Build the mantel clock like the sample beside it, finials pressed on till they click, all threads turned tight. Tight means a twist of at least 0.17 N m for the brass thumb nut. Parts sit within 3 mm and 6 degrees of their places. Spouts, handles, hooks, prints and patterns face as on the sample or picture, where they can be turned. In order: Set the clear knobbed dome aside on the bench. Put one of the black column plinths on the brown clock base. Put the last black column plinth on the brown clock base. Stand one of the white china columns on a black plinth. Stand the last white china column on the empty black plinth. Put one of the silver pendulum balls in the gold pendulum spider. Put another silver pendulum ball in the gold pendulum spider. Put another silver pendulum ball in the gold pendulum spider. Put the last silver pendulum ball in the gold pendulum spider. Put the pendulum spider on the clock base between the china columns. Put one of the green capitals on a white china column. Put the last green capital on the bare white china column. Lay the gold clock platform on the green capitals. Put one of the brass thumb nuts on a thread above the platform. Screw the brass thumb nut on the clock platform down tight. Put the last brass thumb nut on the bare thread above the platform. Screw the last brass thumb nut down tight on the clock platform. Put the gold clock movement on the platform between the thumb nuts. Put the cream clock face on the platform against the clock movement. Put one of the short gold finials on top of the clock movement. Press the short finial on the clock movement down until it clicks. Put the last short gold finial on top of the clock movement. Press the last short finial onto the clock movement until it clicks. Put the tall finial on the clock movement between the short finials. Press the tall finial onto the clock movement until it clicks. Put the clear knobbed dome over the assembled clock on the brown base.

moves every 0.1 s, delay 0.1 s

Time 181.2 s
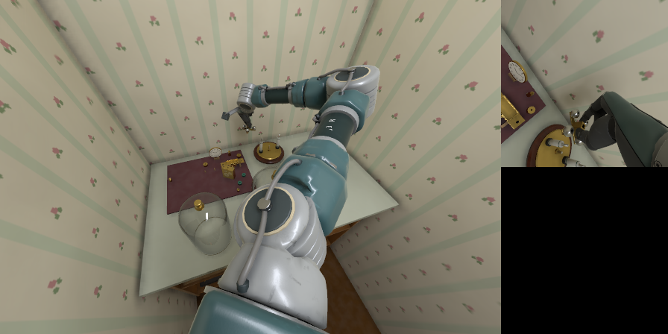C549 R491617423531594515452501588002t516533624i516557626m507545563r490543556l478542551e548543342 E427549

R549517514501511500500
R545526512501510499500
R536537510500509499500
R527543507500508500500
R517545504
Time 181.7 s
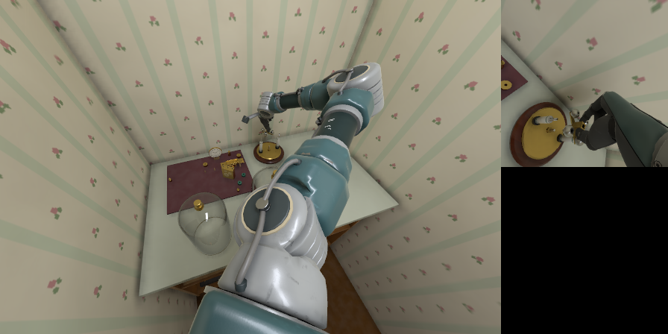C549 R514630430533594510469502595002t516533624i516557626m507545563r490543556l478542551e550542341 E427549

R509541501
R504532499
R501521499
R500510498
hold
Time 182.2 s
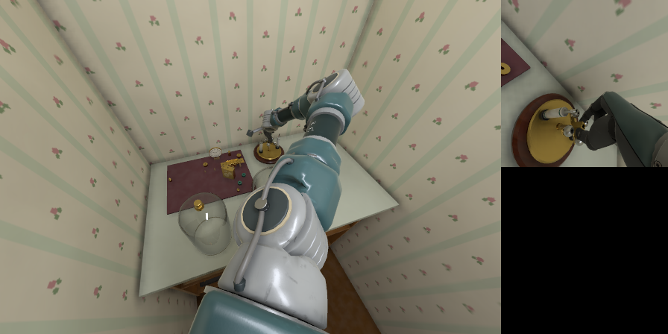C549 R518648431533594509471501596002t516533624i516557626m507545563r490543556l478542551e542547346 E427549

hold
hold
Rt503515496
R499500497503499500500
R498502495505498500500
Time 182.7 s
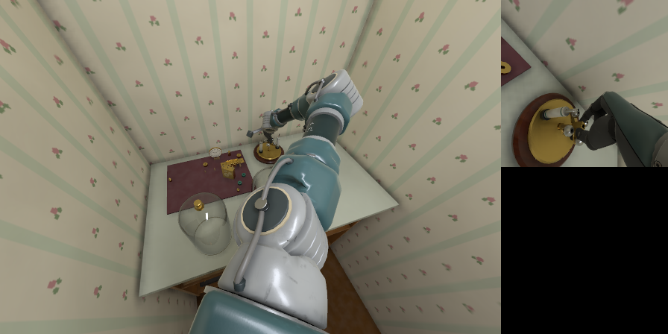C549 R518648431533594509471501596002t516534624i516557626m507545563r490543556l478542551e542548346 E427549

R498503495504498500500
R499503496
R499503498
R500504499
R500505499
